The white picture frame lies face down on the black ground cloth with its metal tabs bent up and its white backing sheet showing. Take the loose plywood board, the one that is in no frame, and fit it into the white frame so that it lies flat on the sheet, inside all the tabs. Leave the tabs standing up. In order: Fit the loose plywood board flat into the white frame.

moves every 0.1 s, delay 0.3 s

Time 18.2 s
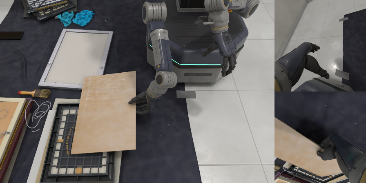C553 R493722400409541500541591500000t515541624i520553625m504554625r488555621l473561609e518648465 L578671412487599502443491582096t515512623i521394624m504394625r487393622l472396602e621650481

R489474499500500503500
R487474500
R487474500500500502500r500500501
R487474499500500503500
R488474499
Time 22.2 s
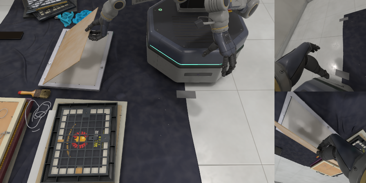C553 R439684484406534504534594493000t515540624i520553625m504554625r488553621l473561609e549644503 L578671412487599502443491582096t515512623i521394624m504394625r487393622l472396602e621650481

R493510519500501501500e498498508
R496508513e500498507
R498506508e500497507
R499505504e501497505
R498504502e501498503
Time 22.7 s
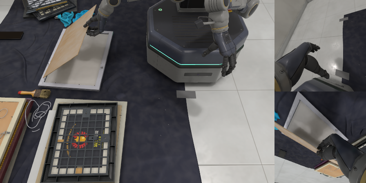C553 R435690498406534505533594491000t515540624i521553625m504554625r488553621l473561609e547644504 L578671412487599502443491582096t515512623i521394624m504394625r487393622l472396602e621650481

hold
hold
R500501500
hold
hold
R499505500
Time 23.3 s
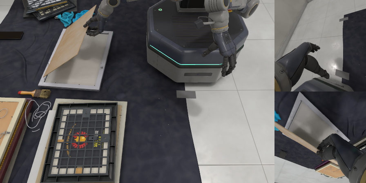C553 R434692500406534505533594492000t515540624i521553625m504554625r488553621l473561609e546643505 L578671412487599502443491582096t515512623i521394624m504394625r487393622l472396602e621650481

R499509500499500500500e500497507
R499512500e499497510
R499513501499500501500e500497509
R499513501e500497508
R499510500e499496509
R500507500e500496509
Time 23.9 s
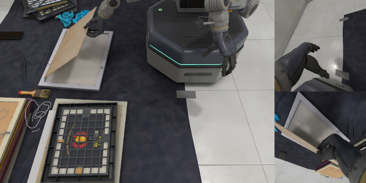C553 R434694500406534505534594491000t515540624i521553625m504554625r488553621l473561609e546643507 L578671412487599502443491582096t515512623i521394624m504394625r487393622l472396602e621650481

R500505501e500496509
R500503502e500496510
R500502503e500495511
R500501504e500494511
R500501504e500495511
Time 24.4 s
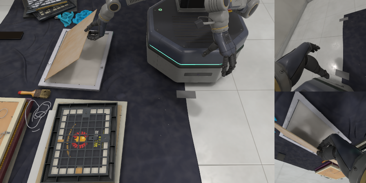C553 R434699500406534505533594490000t515540624i521553625m504554625r488554621l473561609e544642511 L578671411487599502443491582096t515512623i521394624m504394625r487393622l472396602e621650481

R499503502501500500500t500518493m500495499r500498499e499496508
R499505499502500500500e498498505
R499506496503500500500e498499503
R499507495503500500500e498500501
R499506495503500500500
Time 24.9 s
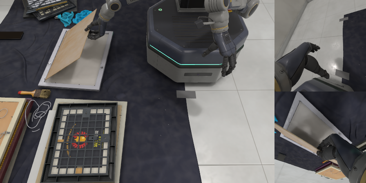C553 R434699502406534505534594491000t515540624i521553625m504554625r488554621l473561609e543640515 L578671412487599502443491582096t515512623i521394624m504394625r487393622l472396602e621650481

R499505496
R498504497
R497504498e497499504
R496503499e495498508
R496502500e496497507
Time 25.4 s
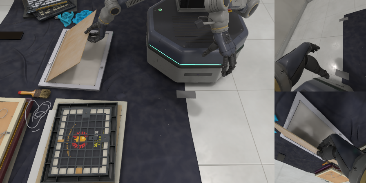C553 R434702500406534506534594495000t515539624i521553625m504554625r487553620l473561609e541641515 L578671412487599502443491582096t515512623i521394624m504394625r487393622l472396602e621650481

Re499498505
hold
hold
hold
R501505500501500500500
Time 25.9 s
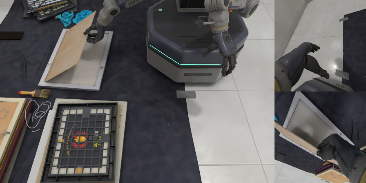C553 R432703499406534507534594495000t515539624i521553625m504554625r487553620l473561609e539641516 L578671412487599502443491582096t515512623i521394624m504394625r487393622l472396602e621650481

R503508500501500499500
R507513499500500497500
R510519499500500496500
R512523499500500495500
R512524499500500495500
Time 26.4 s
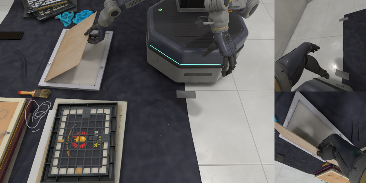C553 R434704499407535507535593496000t515540624i521553625m504553625r487553620l473561609e539641516 L578671412487599502443491582096t515512623i521394624m504394625r487393622l472396602e621650481

R511526498500500494500
R510527498500500494500
R509527499500500494500e497503495
R508525499500500495500e497503494
R506522499500500495500e496502495
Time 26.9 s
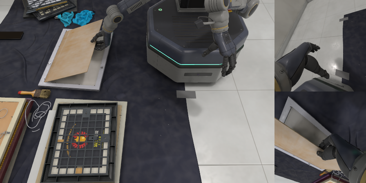C553 R440717498411544507544590496000t514540624i521553625m504554626r487554621l473561609e539641517 L578671412487599502443491582096t515512623i521394624m504394625r487393622l472396602e621650481

R505520499500500496500
R504517499500500496500
R502514500t502517493m501495497e494500503
R501510500499500498500e494498507
R501506501500500497500t501512495i500492496m500496497e494497508
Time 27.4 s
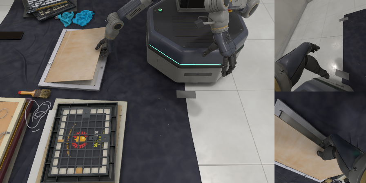C553 R444729498415552507552586496000t514541624i521554625m504554626r487555621l473561609e536643513 L578671411487599502443491582096t515512623i521394624m504394625r487393622l472396602e621650481

R498502500500500494500t500504499i500497499m500498499r500499500e488497511
R495499499499500490500t500499500i500501500m500501500r500501500l500501500e481496513
R495498499499500489500t500498500i499502500m500502500r500502500l500502500e481497510
R495499499499500490500t500500499i499500500m500501500r500501499l500501500e481496509
R495500500499500491500t500499500i500500499m500502500r500501500l500501500e480495509
